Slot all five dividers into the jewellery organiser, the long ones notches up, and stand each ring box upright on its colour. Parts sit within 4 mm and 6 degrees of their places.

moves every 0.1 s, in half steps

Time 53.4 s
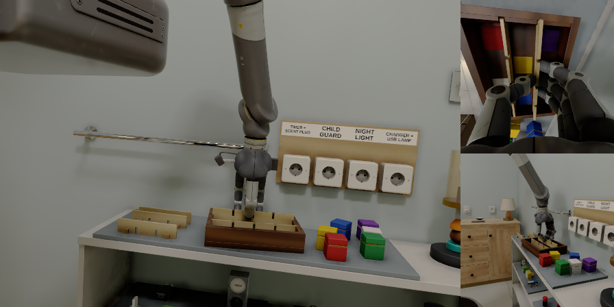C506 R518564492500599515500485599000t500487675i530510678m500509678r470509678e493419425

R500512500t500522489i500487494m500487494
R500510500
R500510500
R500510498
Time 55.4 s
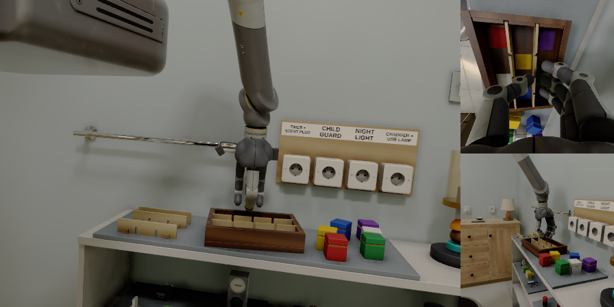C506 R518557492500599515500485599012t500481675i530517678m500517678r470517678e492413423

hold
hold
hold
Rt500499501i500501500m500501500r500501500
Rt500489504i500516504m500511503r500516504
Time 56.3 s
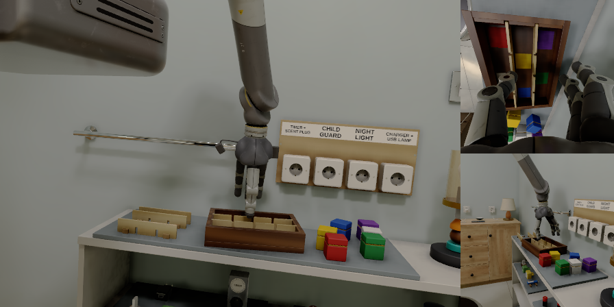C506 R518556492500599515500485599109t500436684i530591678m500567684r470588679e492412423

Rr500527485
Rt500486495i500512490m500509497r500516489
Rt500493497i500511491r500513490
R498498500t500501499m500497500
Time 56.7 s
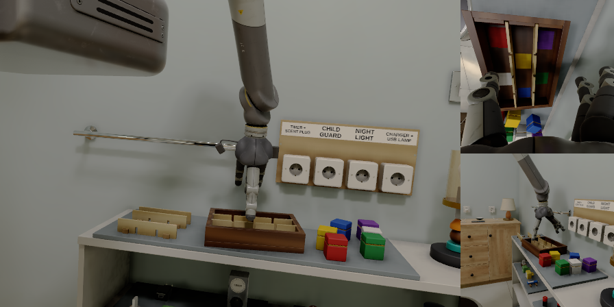C506 R518556492500599515500485599153t500409677i530620661m500590678r470620661e492412423

R484498502501502504500t500511499m500488500
R464498504500502508500
R440498506501504512500t500510499m500490499
R418496509500506516500t500508499m500490499
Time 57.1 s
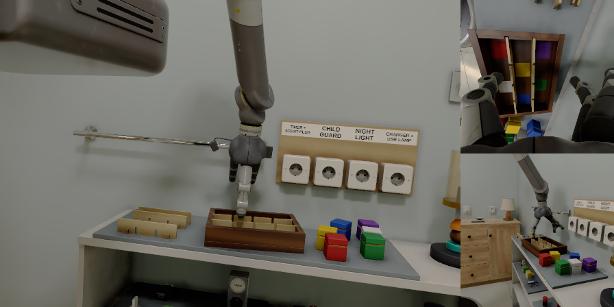C506 R510556493495599515503485599135t500420676i530624657m500578679r470625657e492412423

R401496509501506520500t500507500m500489500
R392496511502506524500t500506500m500488500
R389500510500506525500t500507500m500488500
R387502510500506525500t500507500m500488500
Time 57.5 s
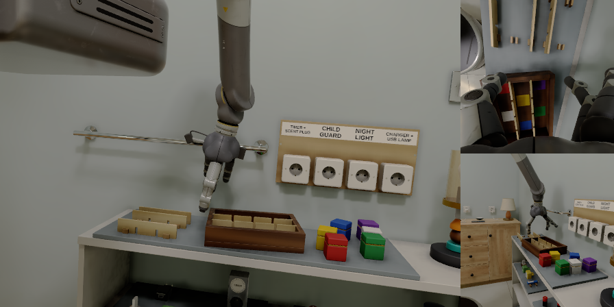C506 R487555495480597516510486598114t500427676i530624657m500564678r470625657e490411423

R386504512500506527500t500508500m500488500
R388506512500506527500t500508500m500488500
R389510510500506525500t500508500m500488500
R391512509500506525500t500509500m500488500
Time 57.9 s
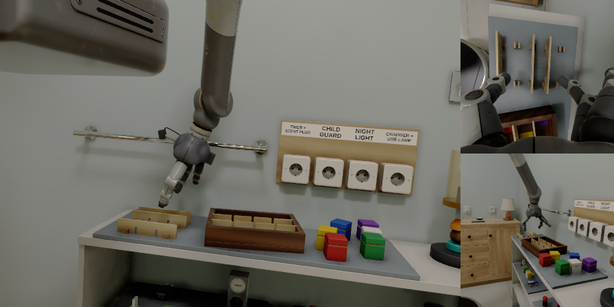C506 R462556498463591517517489598092t500435676i530624657m500550678r470625657e490415425

R405518508499506521500t500509500m500488500
R428524507500504516500t500510500m500488500
R454530505t500510500m500488500
R480530503t500509500m500488500
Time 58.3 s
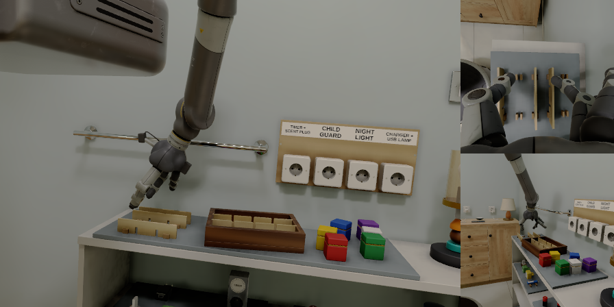C506 R445561499453587517521492597068t500445676i530624657m500537678r470625657e490423428

R494518499t500511500m500488500
R500506500t500512500m500488500
Rt500512500m500488500
Rt500512500m500494500
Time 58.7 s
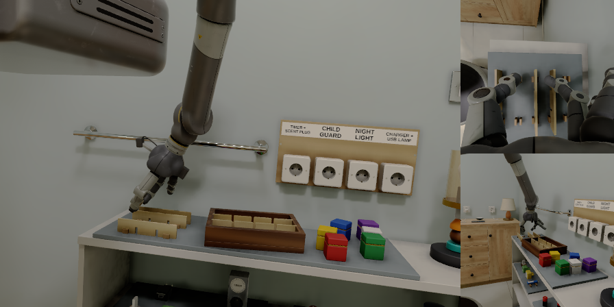C506 R444564499453586518521492597042t500457676i530624657m500523678r470625657e490426429

Rt500513500m500494500
Rt500513500
Rt500513500
Rt500513500
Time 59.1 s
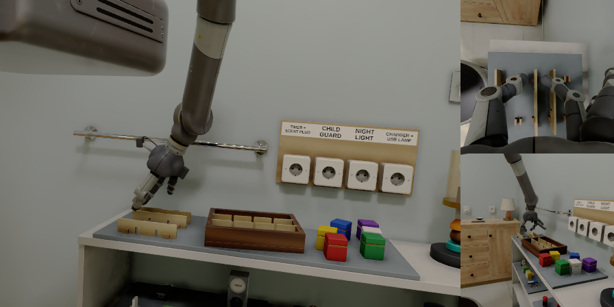C506 R444564499453586518521492597023t500471677i530624657m500517678r470625657e490426429

Rt500506498i500499501m500491497r500499501
Rt500504500i500501500m500500499r500499500
R500502498t500505498i500500501m500495498
R500510498t500503500i500501500m500504501r500501499
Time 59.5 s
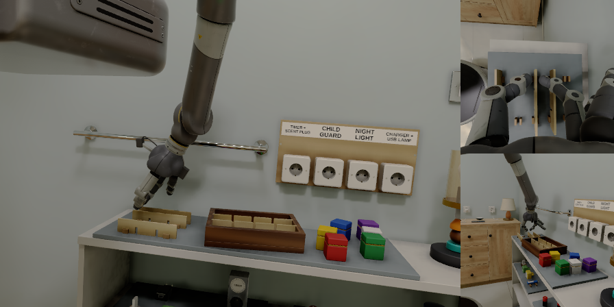C506 R444564499453586518521491597012t500478676i530625657m500514677r470622660e490426429

R500518500r500505496
R500524500r500505496
R500528498m500502501
R500522500
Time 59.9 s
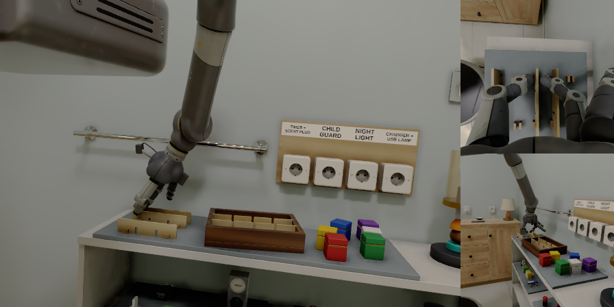C506 R444569499453586518521492597013t500481676i530624657m500516678r470625657e490430429

R500516500t500503500m500497500
R500510500t500504500m500495500
Rt500504500
R500502500t500504500m500495500
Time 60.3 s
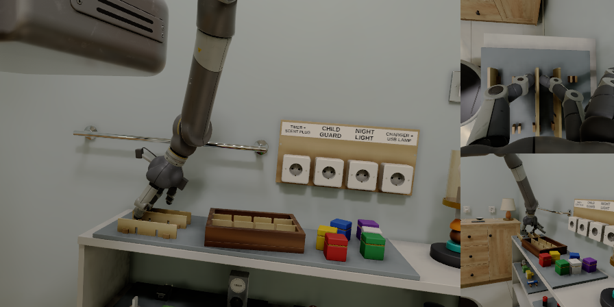C506 R444571499453586518521492597006t500484676i530624657m500513678r470623658e490432430

Rt500504500m500495500
Rt500504500m500495500
Rt500503499m500493497r500501499
R500496498t500512494i500497503m500479489r500498502
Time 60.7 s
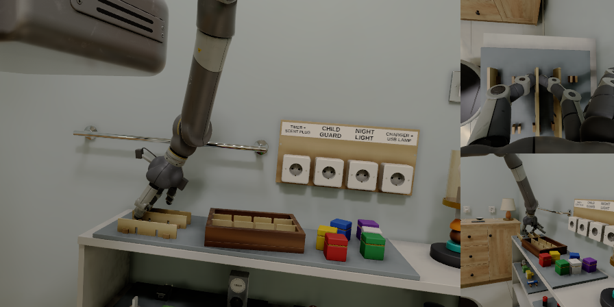C506 R444572499453586518521491597002t500486676i530624657m500511679r470623658e490432430

R500486498t500521489i500493506m500467480r500494505
R500472500500502500500t500523487i500490508m500465478r500491507
R500466500500506500500t500523488m500464478r500490507
R504462499498512499500i500492506r500493505
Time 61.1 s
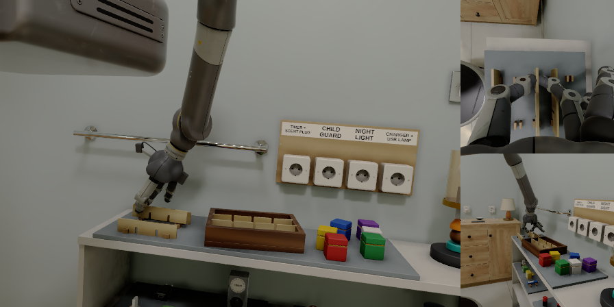C506 R444567499453586519523491597000t500488675i530616665m500509677r470612668e491428429

R520456499493520496500i500492505r500497502
R541450499490528492500i500492505
R569458498490538492500i500492505
R596472498492546492500i500492505
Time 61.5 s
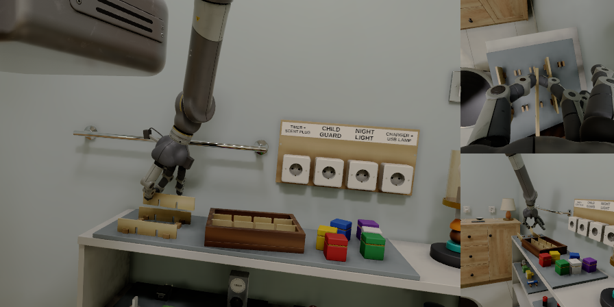C506 R453557499462590523543495590000t500488675i530607670m500509677r470605672e488415426

R610486497492550492500i500492504r500503498
R612494496492550492500
R613498498494550491500
R614500496498552492500i500496502
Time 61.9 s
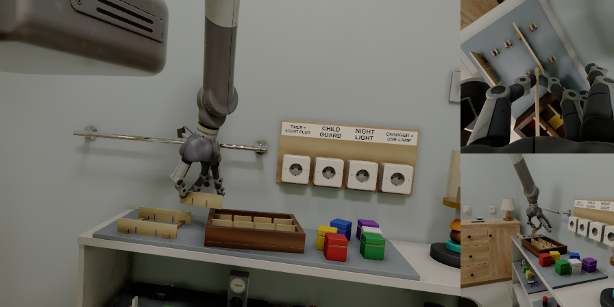C506 R478555499478593529574496567000t500488675i530599675m500509677r470605672e488409424

R614500496501552494500
R614500496501552496500
R613500498505552495500
R613500498507550494500
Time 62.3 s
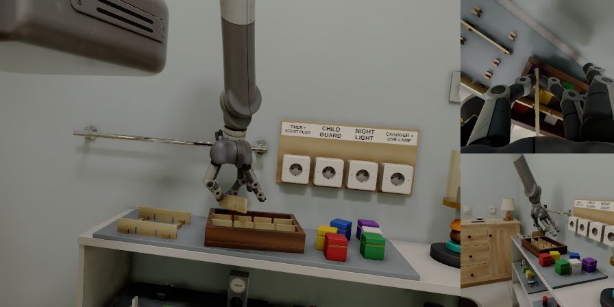C506 R504555498494593537594493533000t500488675i530595676m500509677r470606672e492408421

R614500496507550496500
R610502497510548498500
R596504498510536498500
R576506499506524499500
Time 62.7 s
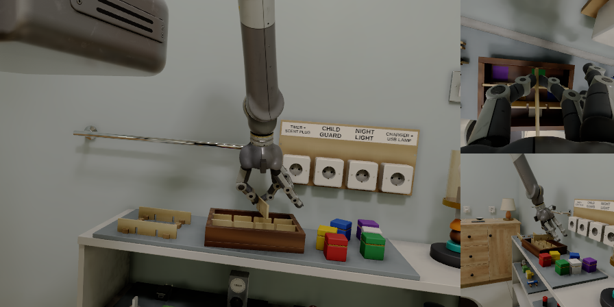C506 R528556498509590542600491499000t500488675i530595676m500509677r470606672e499411419

R549510499504512499500
R527512500
R512508499
hold
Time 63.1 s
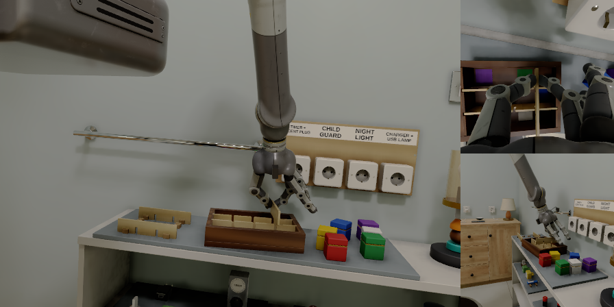C506 R535558497511590543599491494000t500488675i530595676m500509677r470606672e503414418

hold
hold
hold
hold
hold
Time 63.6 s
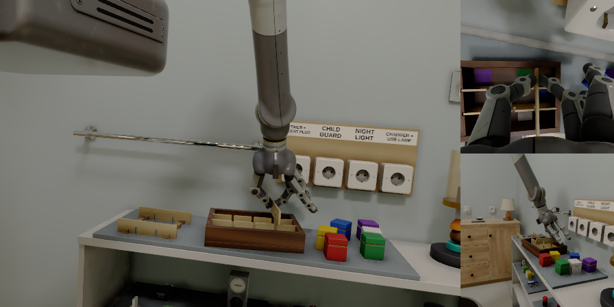C506 R535558497511590543599490494000t500488675i530595676m500509677r470606672e503414418

R500502500498500500500
R500504502497502503500
R501504504497502503500
R501504504
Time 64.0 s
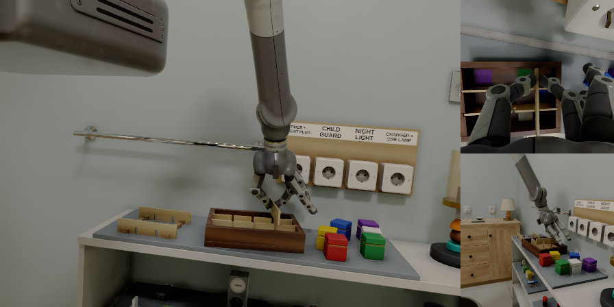C506 R535559498510591541599492493000t500488675i530595676m500509677r470606672e500415420

R500506500
R500510498
R500510502
R499506506
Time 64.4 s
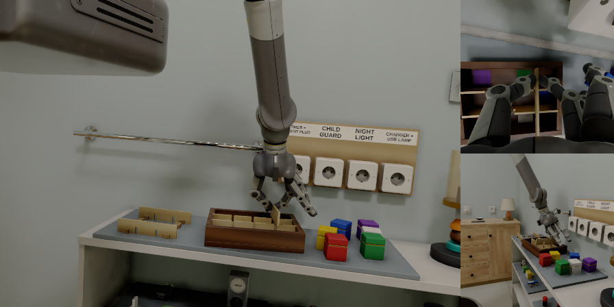C506 R535560498510591541599492493000t500488675i530595676m500509677r470606672e500417420

R499506504502500500500
R500506500508500498500
R501506496510500500500
R501506496508500500500
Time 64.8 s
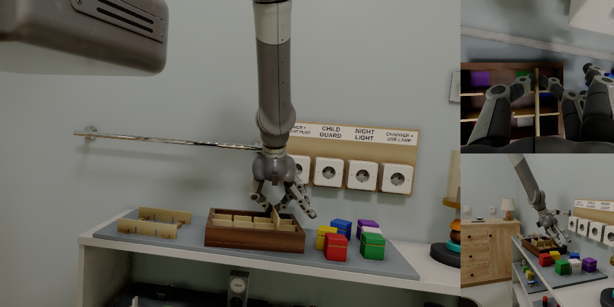C506 R535562498511589545599492492000t500488675i530595676m500509677r470606672e507418416

R500508498506500501500
R498510499
R501510498
R502510500
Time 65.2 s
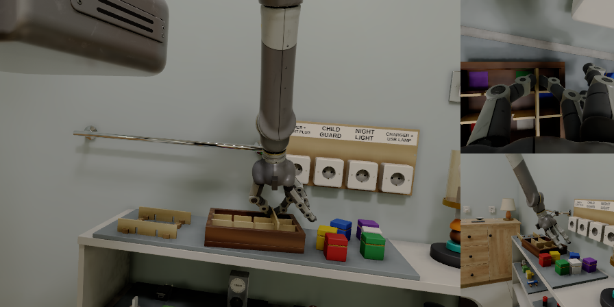C506 R535564498511588547599492492000t500488675i530595676m500509677r470606672e512421413

R500512500
R498512500
R500510500
R500510500
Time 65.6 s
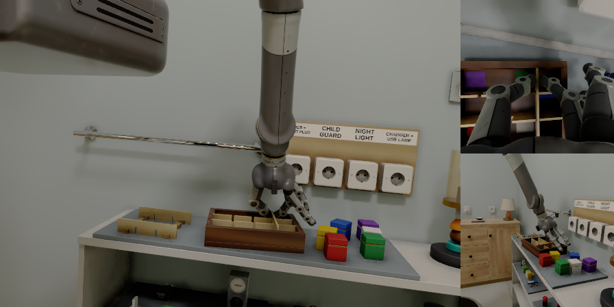C506 R535566498511588547599492492000t500488675i530595676m500509677r470606672e513423413

R500510500
R500510500
R500510498t500517492i500499500m500472485r500502499
Rt500506498i500499500m500490496r500501500
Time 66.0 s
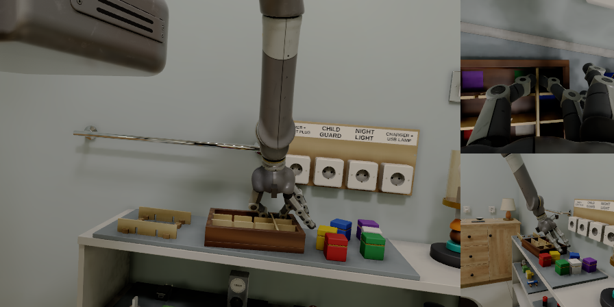C506 R535568498511588547599492492000t500488675i530595676m500509677r470606671e514425413

R500502500t500499500i500501500m500501500
R500504500t500498500i500501500m500502500
Rt500497500m500503500r500499500
Rt500496500
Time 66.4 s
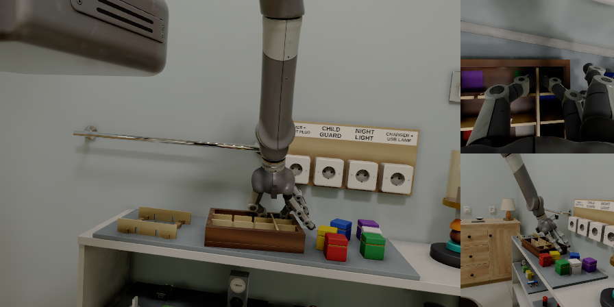C506 R535569498511588547599492492005t500485675i530596676m500512678r470604673e514426413

Rm500502500
Rt500498500i500505497m500503500r500507496
R500496500i500516491m500503500r500511493
R500486500t500499500i500517490m500503500r500518488
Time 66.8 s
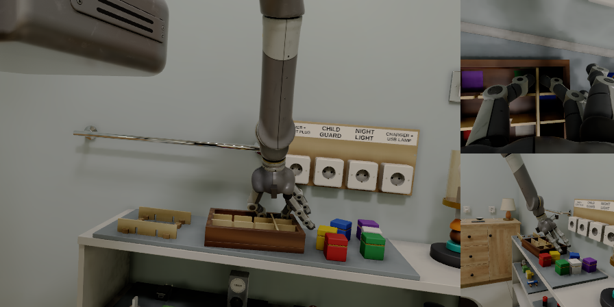C506 R535568498511588547599492492010t500482675i530604672m500515678r470606672e514425413

R500472500t500499501i500516490r500512492
R498466500500494498500i500514489r500515488
R495466497499488494500i500512491r500510492
R481470488496482491500i500509493
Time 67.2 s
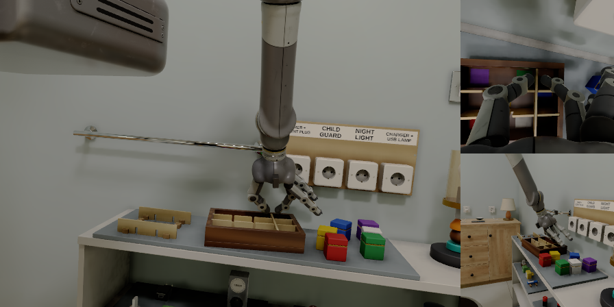C506 R535561497511588547599489499012t500481676i530622659m500517678r470621660e513419412

R460474477493476489500i500505496r500505496
R432484465492468485500
R413494455492460481500e493466489
R400498452491456480500i500501499e485470497
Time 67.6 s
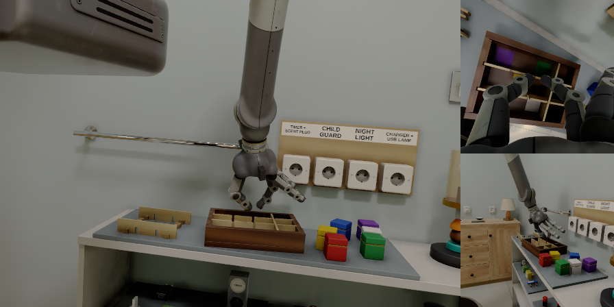C506 R519558489510589545594477525012t500481676i530623658m500517678r470623658e510411410

R395500457489454480500e467468510
R387500467489452480500i500502498r500502498e445472527
R386500480489452480500
R387502498489452480500
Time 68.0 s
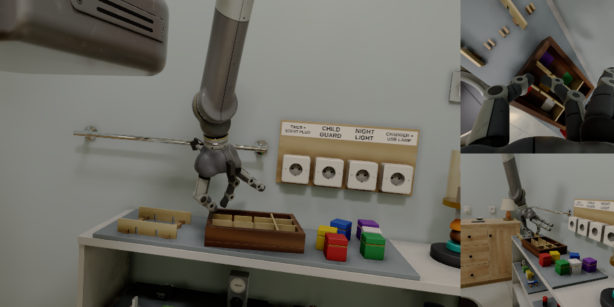C506 R494558483508591542574466559012t500481676i530623659m500517678r470623659e500405415

R392500519492454481500
R402500539492456483500
R416500553490458484500
R426500563492460483500i500503497
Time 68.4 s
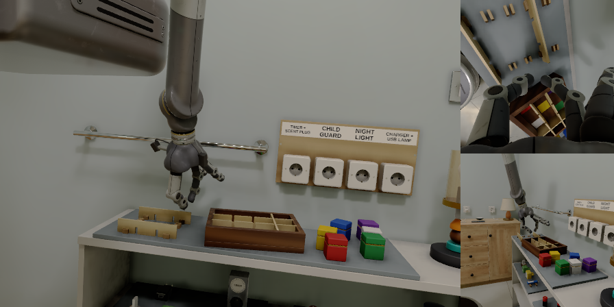C506 R474558492507592538545463581012t500481676i530623659m500517678r470623659e474403426

R430498568492460485500
R436502567492462485500
R442510559495468487500
R455520545498478490500
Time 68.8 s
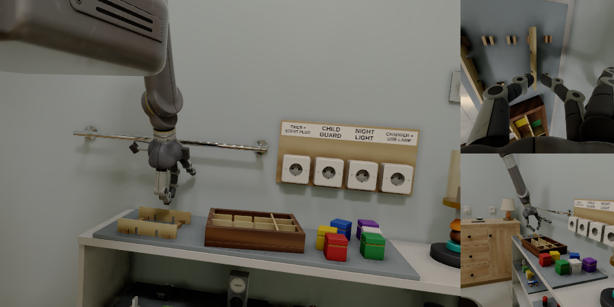C506 R460560506506593535518464592012t500481676i530622659m500517678r470623659e449409431

R477528526499490496500
R494528510
R500516500
hold
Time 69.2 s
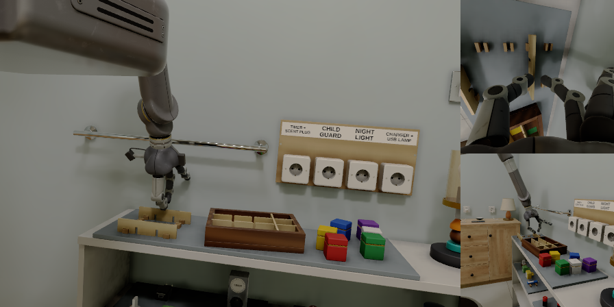C506 R458564508506593535515464592012t500481676i530622659m500517678r470623659e445415433

hold
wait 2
R500500500
hold
hold
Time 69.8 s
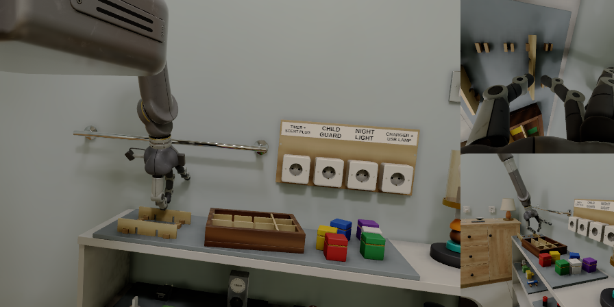C506 R458564508506593535516464592012t500481676i530622659m500517678r470623659e445415433

R500508500
R500518500
R500526500
R500528500502500500500
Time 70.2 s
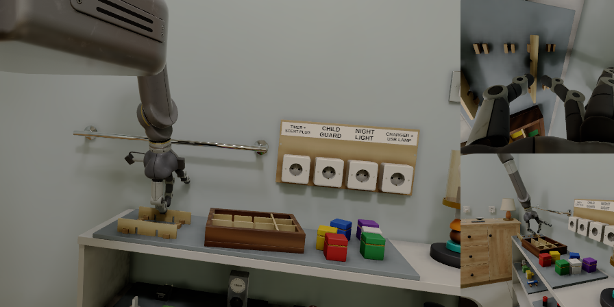C506 R458568508506593535516464592012t500481676i530622659m500517678r470623659e445418434

R500522502
R500516500t500505500i500502498m500496500r500502498
R500508500m500495500
R500504498t500506500
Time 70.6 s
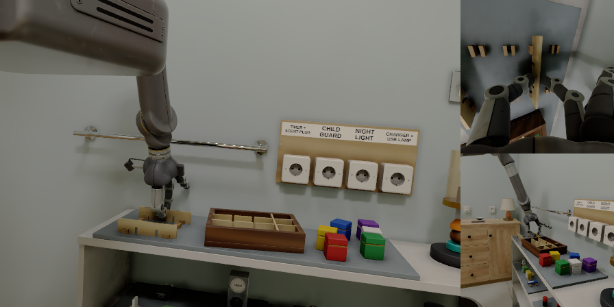C506 R458572508506593536516463592007t500484676i530622660m500514678r470622659e446421435

R500502500t500506500i500503497m500495500
Rt500501499m500499499
Rt500509496i500501499m500485493r500501499
Rt500517491i500498501m500472485r500497502
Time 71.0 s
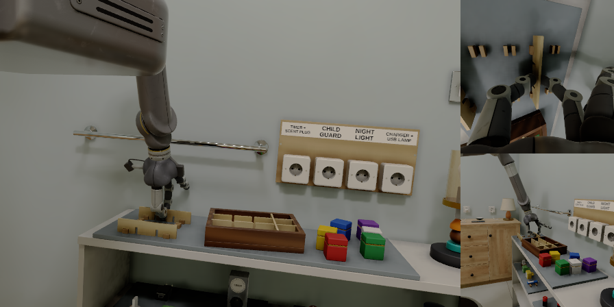C506 R458572508506593536516463592002t500487676i530621660m500512678r470622660e446421435

R500498500t500524487i500494504m500463478r500493505
R500484500i500493505m500465479r500492506
R500470502500498500500i500495504m500466480r500495504
R502462501496486499500i500498501r500498501
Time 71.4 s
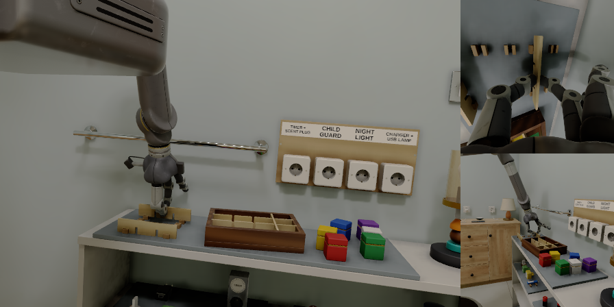C506 R458569508506593536515464592000t500488675i530609670m500510677r470609670e446419435

R504458501493474496500
R513454495488462493500i500499500r500499500e507466488
R526452490484452492500i500496503r500495503e524466488
R541460484484446493500t500524488i500493504r500493504e549470489
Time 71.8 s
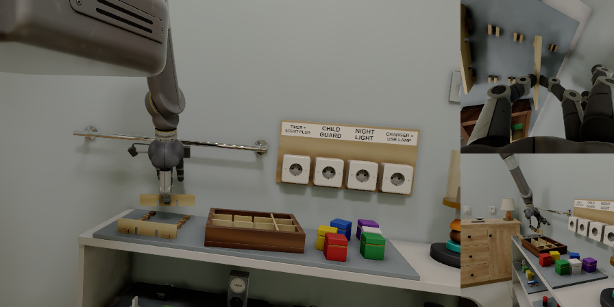C506 R461559507502596529487471595000t500488675i530608670m500510677r470608670e450411432

R555472479486444495500
R558484476487444497500i500499500r500495503
R558488476487446497500i500498501r500496502
R558494474487446499500i500497501r500496502
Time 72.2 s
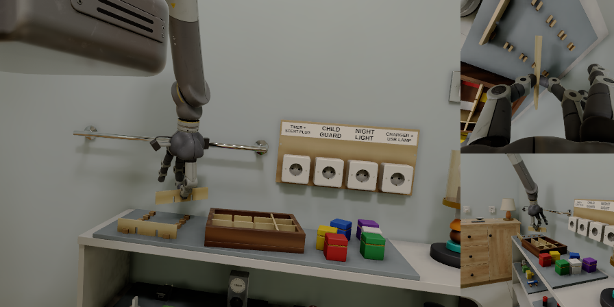C506 R473555502495598519448481583000t500488675i530603673m500510677r470601674e465408430

R560496474488446501500
R562498475490446502500
R560500476491444504500i500496502r500498501
R558502474491444506500
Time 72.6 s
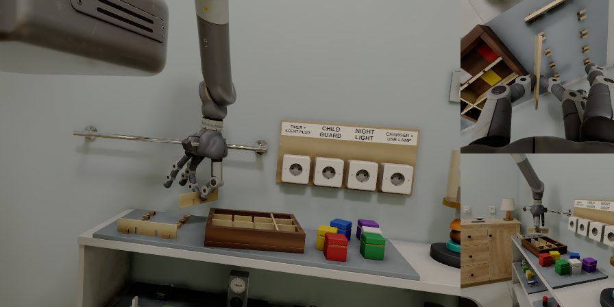C506 R485555496488599507418486555000t500488675i530599675m500510677r470598675e481411427

R560502476494446508500
R560500476494446508500
R560502474496446509500
R556504475496456509500
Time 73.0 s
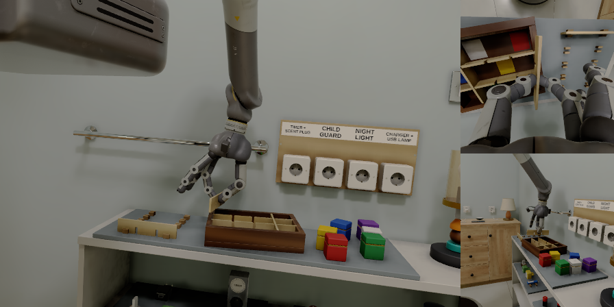C506 R498555490481598497403482518000t500488675i530596676m500510677r470597676e495417424

R556506475497468507500
R541510482499482504500e521518493
R526512488
R511508495
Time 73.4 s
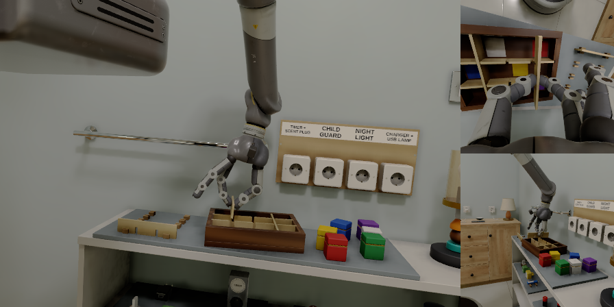C506 R508557486479597493402479503000t500488675i530595676m500510677r470597676e500422422

R504504499500502498500
R500500500
hold
hold
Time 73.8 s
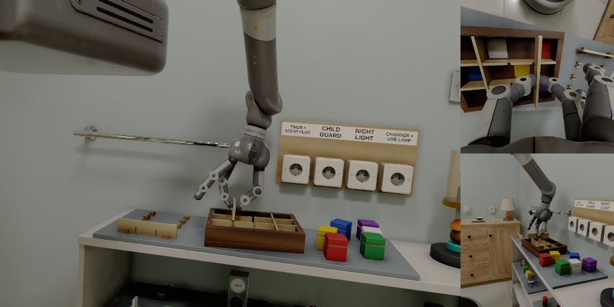C506 R508557485479598493402479503000t500488675i530595676m500510677r470597676e500422422

hold
hold
R500500500500500498500
R500502500501500494500
R498504500501500494500
